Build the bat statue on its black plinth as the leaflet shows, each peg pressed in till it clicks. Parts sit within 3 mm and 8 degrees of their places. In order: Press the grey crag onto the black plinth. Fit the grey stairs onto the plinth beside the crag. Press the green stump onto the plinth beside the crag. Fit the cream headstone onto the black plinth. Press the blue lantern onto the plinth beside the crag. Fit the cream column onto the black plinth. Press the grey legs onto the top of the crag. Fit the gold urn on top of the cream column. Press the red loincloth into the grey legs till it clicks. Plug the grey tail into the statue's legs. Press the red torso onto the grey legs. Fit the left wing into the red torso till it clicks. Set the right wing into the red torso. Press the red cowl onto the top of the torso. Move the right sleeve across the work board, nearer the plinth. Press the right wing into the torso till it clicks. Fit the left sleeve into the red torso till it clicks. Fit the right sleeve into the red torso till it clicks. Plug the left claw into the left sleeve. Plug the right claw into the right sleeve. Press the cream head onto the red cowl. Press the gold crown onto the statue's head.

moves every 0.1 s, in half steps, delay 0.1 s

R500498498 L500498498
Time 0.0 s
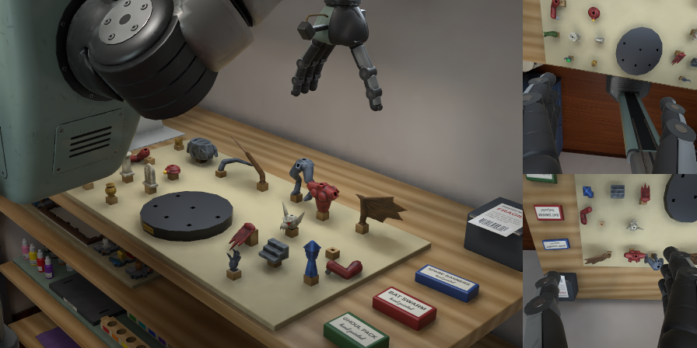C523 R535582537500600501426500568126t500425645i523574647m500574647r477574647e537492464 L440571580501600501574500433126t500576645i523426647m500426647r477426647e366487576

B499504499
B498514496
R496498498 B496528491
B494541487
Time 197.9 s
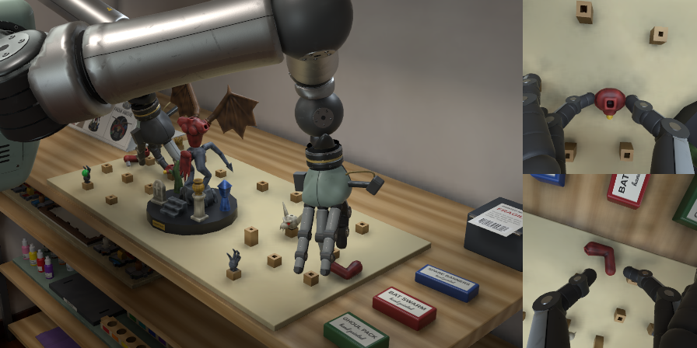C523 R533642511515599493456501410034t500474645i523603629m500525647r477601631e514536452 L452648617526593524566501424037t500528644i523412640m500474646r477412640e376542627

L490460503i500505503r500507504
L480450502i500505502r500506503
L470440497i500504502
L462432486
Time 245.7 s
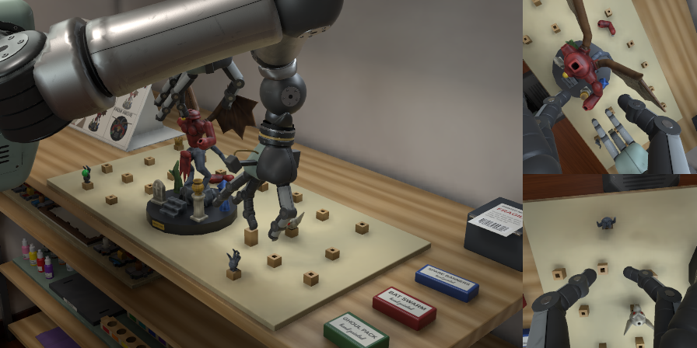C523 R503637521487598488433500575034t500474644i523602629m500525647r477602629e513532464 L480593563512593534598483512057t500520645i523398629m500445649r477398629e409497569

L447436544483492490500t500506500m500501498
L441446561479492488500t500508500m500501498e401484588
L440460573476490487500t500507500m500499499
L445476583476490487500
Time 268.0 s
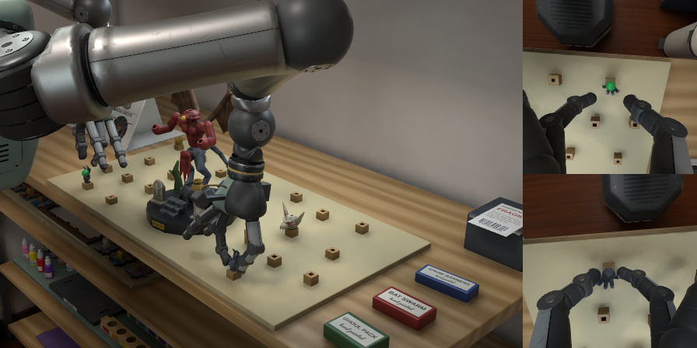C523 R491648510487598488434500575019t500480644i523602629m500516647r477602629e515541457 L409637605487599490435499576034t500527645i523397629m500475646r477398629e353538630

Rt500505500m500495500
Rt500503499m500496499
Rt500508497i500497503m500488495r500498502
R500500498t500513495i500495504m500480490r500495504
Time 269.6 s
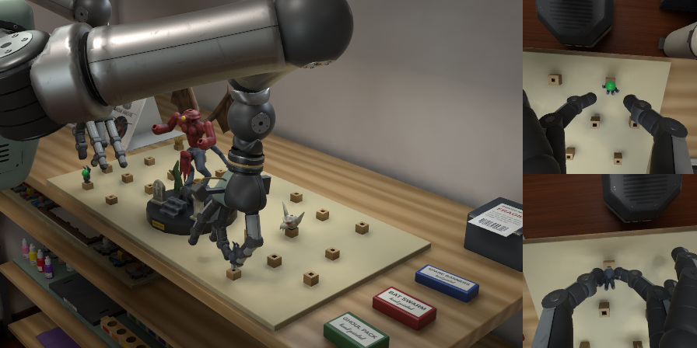C523 R491643511487599489434500575010t500484644i523580644m500512646r477580644e515539455 L409637605487599490435499576034t500527645i523397629m500475646r477398629e353538630

R476438533515496486500
R467434546518496484500
R464432552522496481500e484454522
R462432557522494481500e481450530
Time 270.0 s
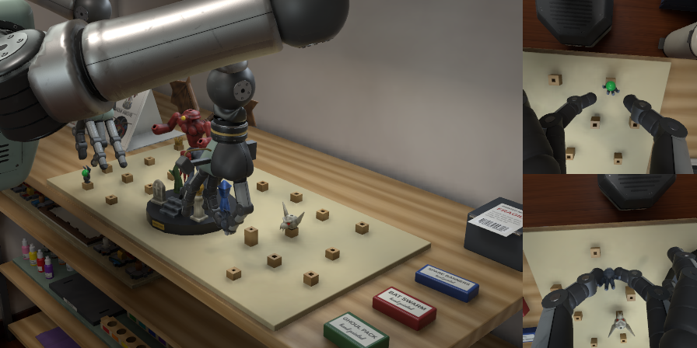C523 R486630518497600499432498573010t500484644i523577645m500512646r477578645e513532455 L409637605487599490435499576034t500527645i523397629m500475646r477398629e353538630

R462434559522494481500e480452537
R461436563524494479500e475452547
R461438563524494477500e472450554
R465444560522494479500e468454556
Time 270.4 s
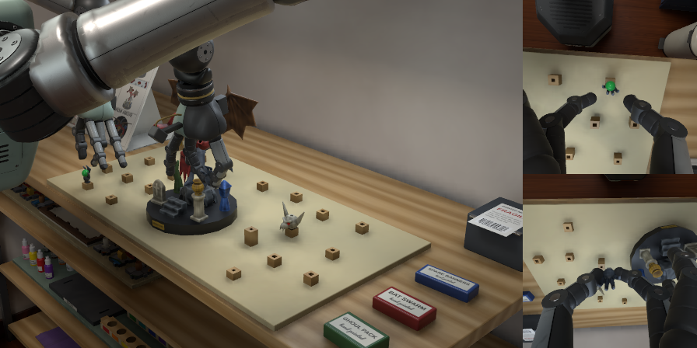C523 R479616532512598517428497569010t500484644i523577645m500512646r477578645e508520463 L409637605487599490435499576034t500527645i523397629m500475646r477398629e353538629

R468450558518496482500e468458554
R474460553516496484500e470466550
R481474544515496488500e475478541
R490486533511498491500e482488534 L500498498
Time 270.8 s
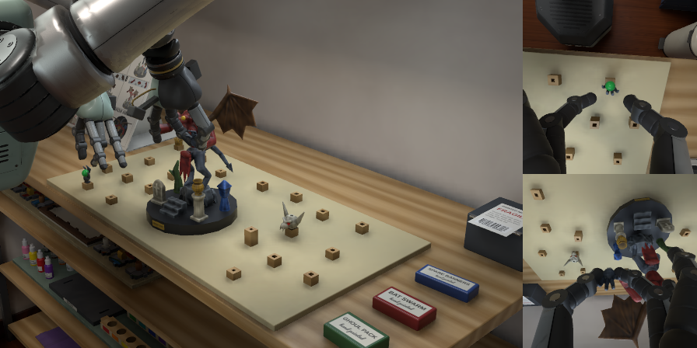C523 R472605545525592530425498566010t500484644i523577645m500512646r477578645e501511475 L409637605487599490435499576034t500527645i523397629m500475646r477398629e353538630

R496498521507498493500
R499502510506498495500
hold
hold
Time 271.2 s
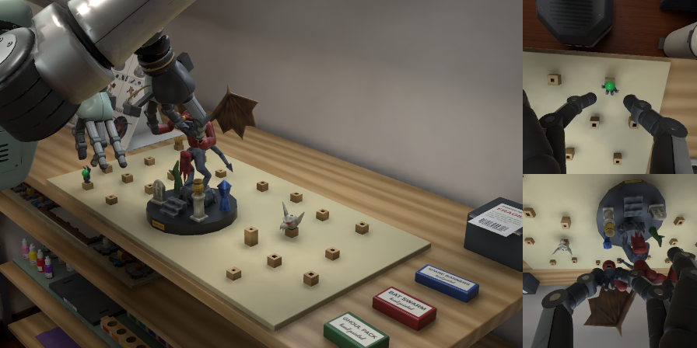C523 R471603551529588536424498565010t500484644i523577645m500512646r477578645e498509481 L409637605487599490435499576034t500527645i523397629m500475646r477398629e353538630

hold
hold
hold
R500498496
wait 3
R502500498
R502504500500500502500
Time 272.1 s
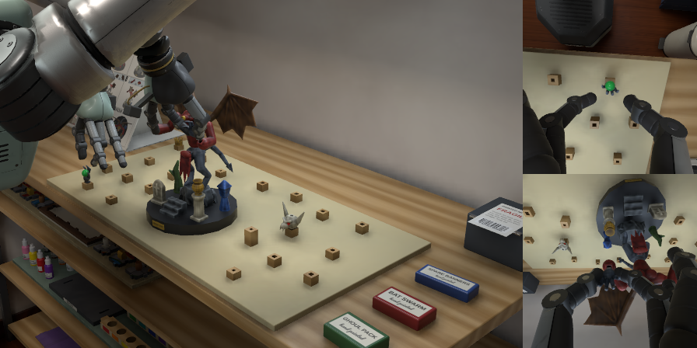C523 R471603551530588537424498565010t500484644i523577645m500512646r477578645e498509480 L409637605487599490435499576034t500527645i523397629m500475646r477398629e353538630

R502504502
R502504502
R500504500
R500504500
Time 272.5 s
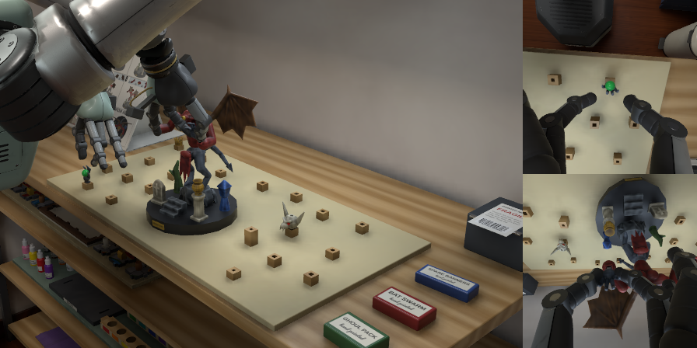C523 R472605552529588537424498565010t500484644i523577645m500512646r477578645e499510480 L409637605487599490435499576034t500527645i523397629m500475646r477398629e353538630

hold
R502502500
hold
R500500498
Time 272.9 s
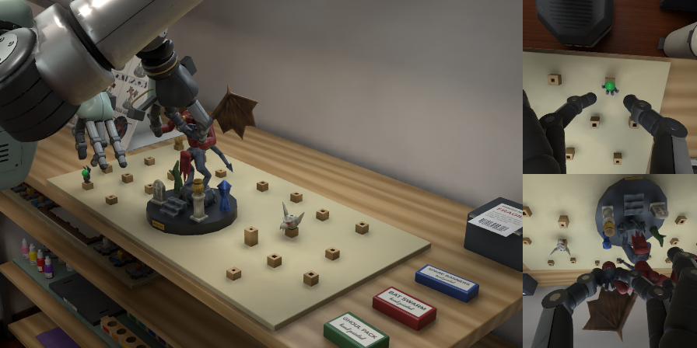C523 R472605552529588537424498565010t500484644i523577645m500512646r477578645e499511481 L409637605487599490435499576034t500527645i523397629m500475646r477398629e353538630

hold
hold
R502502498
R502506502
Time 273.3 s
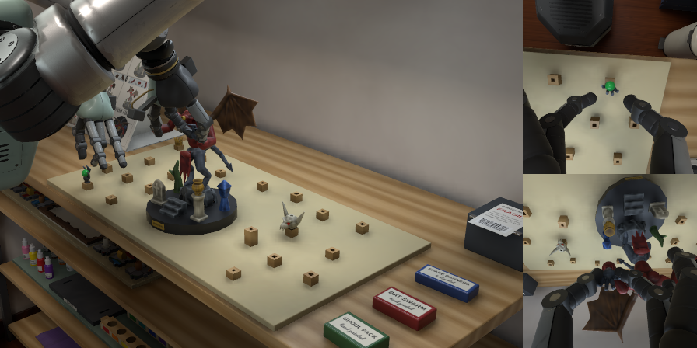C523 R472605552529588537424498565010t500484644i523577645m500512646r477578645e499511481 L409637605487599490435499576034t500527645i523397629m500475646r477398629e353538630

R502506502
R502504502
R502502500
R500500500t500510496m500483492
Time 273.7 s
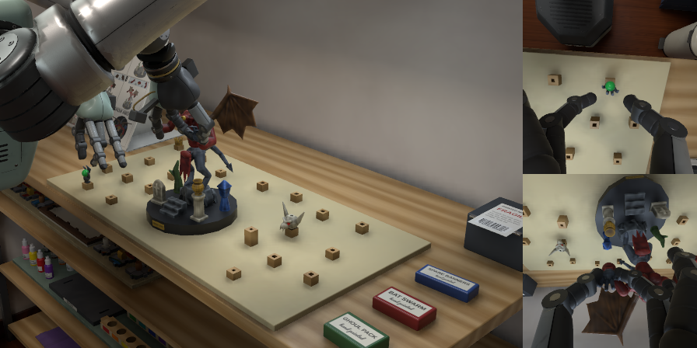C523 R472606553529588537424498565010t500484644i523577645m500512646r477578645e500512481 L409637605487599490435499576034t500527645i523397629m500475646r477398629e353538630

R500500500t500503499m500494498
Rt500499500m500500501
Rm500501500
Rt500499500
Rt500499500m500501499
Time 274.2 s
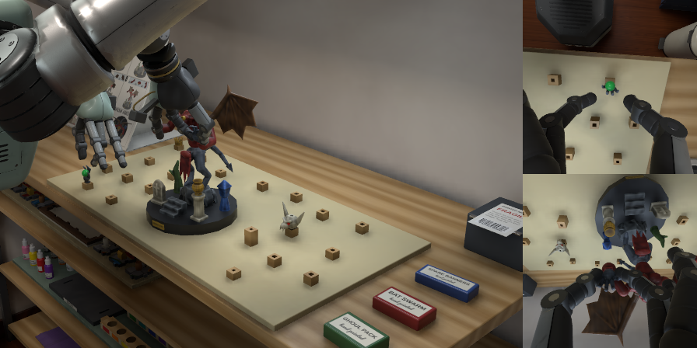C523 R472607553529588537424498565013t500483645i523577645m500513647r477578645e500512482 L409637605487599490435499576034t500527645i523397629m500475646r477398629e353538630

R500498498500500500500t500497500i500502499m500503500r500502499
Rt500492500i500509496m500509500r500509495
Rt500490500i500513493m500511500r500516491
Rt500493500i500517490m500508500r500516490
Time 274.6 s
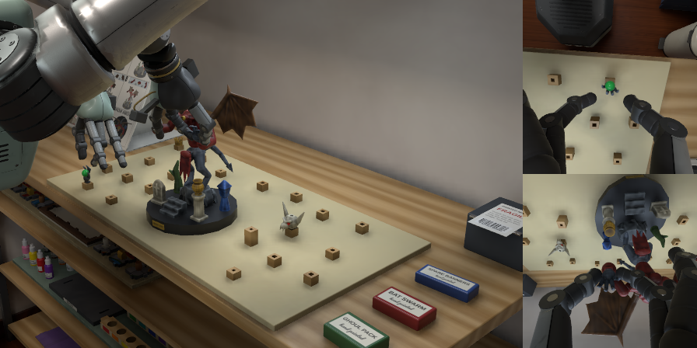C523 R473607553529589537424498565019t500480645i523580644m500517646r477580644e500512482 L409637605487599490435499576034t500527645i523397629m500475646r477398629e353538630

Rt500497500i500516490r500511493
Ri500512491r500508494
R498496496r500506496
R495488493i500504497r500505496
